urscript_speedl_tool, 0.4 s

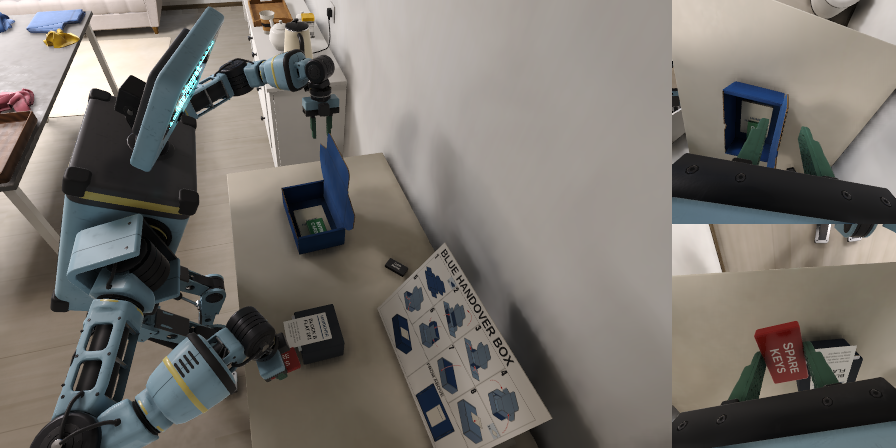R -111 872 337, 15 98 9, -41 -3 91, 49. L -29 751 1067, 2 98 -18, 95 3 30, 40. Base. Camera 997, 2 75 66, 100 -3 0

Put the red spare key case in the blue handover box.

speedl(in_tool([-0.065, 0.106, -0.129, -0.02, 0.05, 0.15]), a=5) # right
rq_move(155) # right
speedl(in_tool([0.000, 0.000, 0.000, 0.00, 0.00, 0.00]), a=5) # left
rq_move(162) # left
set_base([0.000, 0.000, 0.000])
